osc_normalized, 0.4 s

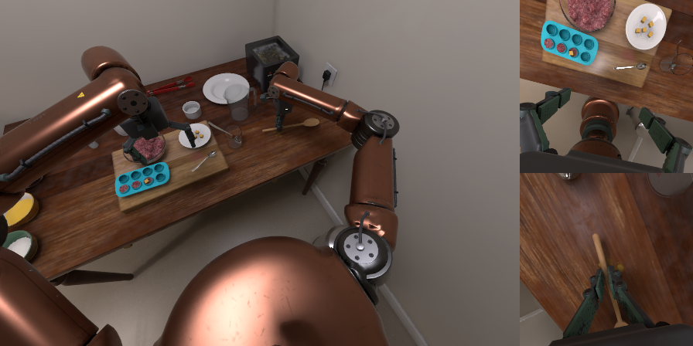R 704 -397 52, 1 2 -100, 98 -21 0, 11. L 595 75 265, 0 0 -100, 0 -100 0, 138. Camera 167 -29 757, 43 -21 -88, -44 -90 0

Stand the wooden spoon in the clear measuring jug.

[0.197, 0.121, 0.555, 0.263, -0.068, -0.199, 1.00, 0.000, 0.000, 0.000, 0.000, 0.000, 0.000, -1.00]
